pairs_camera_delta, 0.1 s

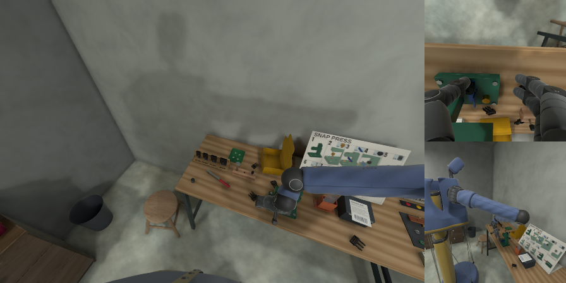R 304 344 845, 11 45 89, -93 -28 25, 91, tips 0 -64 176, 15 50 178, -15 50 178. Base. Camera 882, -1 -71 -70

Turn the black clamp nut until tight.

position x=-9 y=-16 z=+14 rotation rx=+0.5 ry=-0.7 rz=-0.7 grip=-21 thumb thumb_x=+0 thumb_y=+22 thumb_z=+0 index index_x=+0 index_y=+0 index_z=+0 middle middle_x=+0 middle_y=+0 middle_z=+0 | base forward=+0 left=+0 turn_left=+0.0
